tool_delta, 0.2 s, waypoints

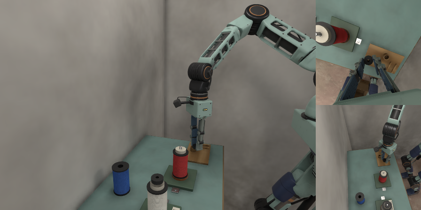R 154 351 692, 1 100 0, -30 0 95, 30. Camera 437, 0 27 96, 100 0 0

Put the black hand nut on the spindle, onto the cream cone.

R516487478500500482489
